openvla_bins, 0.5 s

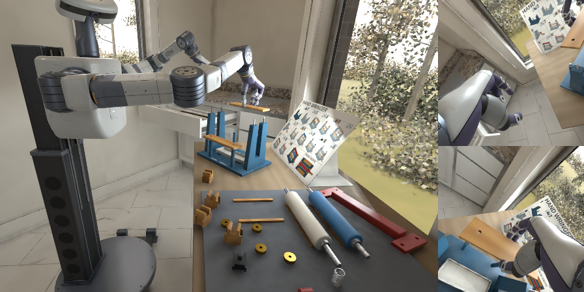R 133 -185 1013, -6 93 35, 71 -21 68, 46, tips 15 16 124, 24 77 126, 6 77 125, -10 42 58, -22 42 52. L -69 -335 1200, -4 94 34, -96 5 -27, 25, tips 15 -19 124, 15 -75 125, 6 -43 74, -10 -41 66, -22 -39 60. Base. Camera 1258, 4 -94 -35

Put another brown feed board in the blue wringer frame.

125 195 158 128 132 129 84 128 128 128 128 128 128 128 128 128 128 128 128 128 128 128 128 128 128 128 128 128 67 128 128 128 128 128 128 128 128 128 128 128 128 128 128 128 128 128 128
